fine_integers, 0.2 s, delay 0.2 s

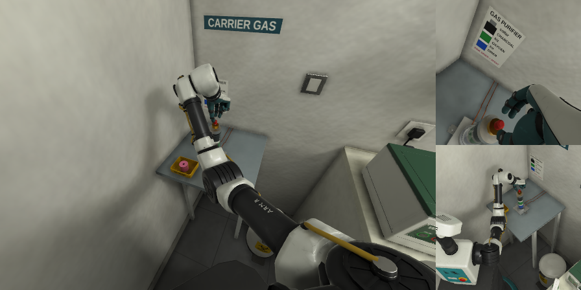R 626 -283 246, 0 0 -100, 65 -76 0, 27, tips 15 26 125, 24 68 125, 6 68 126, -10 41 65, -21 39 59. Base. Head -25 40. Camera 84 -38 618, 67 -32 -67, -42 -91 1
62555,-28264,24642,-29498,-10795,28,2716,1498,2580,12460,2399,6768,12516,596,6824,12565,-1015,4115,6492,-2141,3912,5908,0,0,0,-4335,7042

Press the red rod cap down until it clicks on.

62420,-28118,22975,-29496,-10792,24,2693,1488,2617,12482,2483,6789,12533,593,6834,12563,-1015,4015,6592,-2115,3919,5934,-5,-2,-2,-4316,7042
